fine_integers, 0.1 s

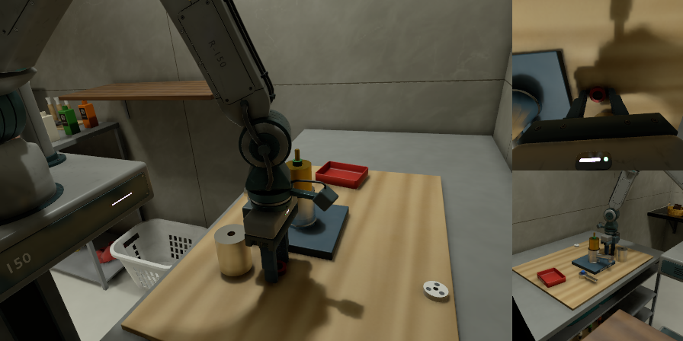R 489 145 24, 0 0 -100, 3 -100 0, 41. Base. Camera 681 -249 392, -43 81 -40, 90 43 -10
48932,14486,2417,-31397,-395,63,4086,0,0,0

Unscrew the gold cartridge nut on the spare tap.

48930,14397,2905,-31389,-391,59,4086,6,0,-2
